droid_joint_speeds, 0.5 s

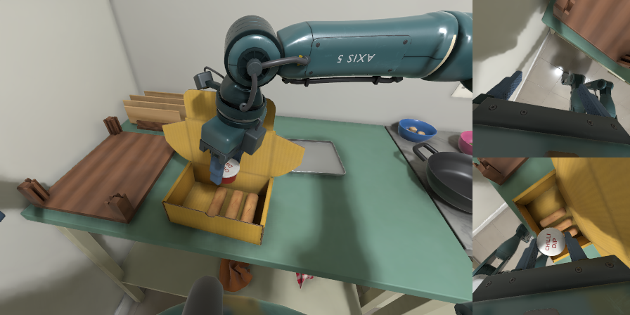R joints 111 28 -94 113 -78 79 -144, 394 -26 164, 13 16 -98, 76 -65 0, 51. L joints 127 87 -114 113 96 -101 26, 355 426 133, 0 0 -100, 0 -100 0, 110. Torso joints 316. Base. Head -7 41. Camera 113 -11 432, 75 -9 -66, -12 -99 0

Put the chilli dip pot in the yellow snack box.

[-0.23, -0.40, -0.09, -0.47, -0.18, -0.13, -0.28, 0.55, 0.00, 0.00, 0.00, 0.00, 0.00, 0.00, 0.00, 0.00, 0.000, 0.000, 0.000, 0.000, 0.00, 0.00]
